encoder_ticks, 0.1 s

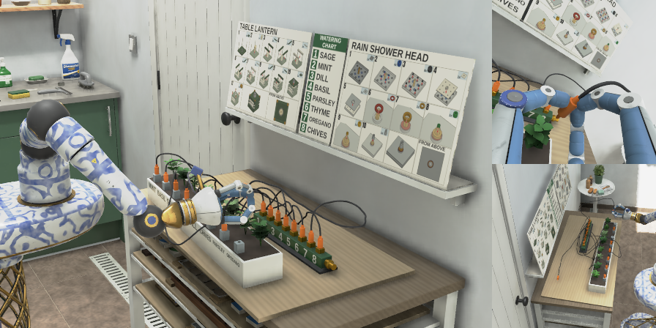R joints 104 63 37 90 -89 -60 113, 403 -551 1076, 97 -20 11, -21 -98 6, 7, tips 0 -14 132, 7 8 131, -5 8 131. Torso joints 576. Base. Camera -369 -1752 1623, 51 81 -31, 85 -53 0
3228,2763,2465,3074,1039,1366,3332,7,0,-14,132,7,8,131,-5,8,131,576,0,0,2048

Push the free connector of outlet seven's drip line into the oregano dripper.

3204,2793,2398,2984,904,1308,3400,0,0,3,120,-10,-6,114,11,-6,114,576,0,0,2048
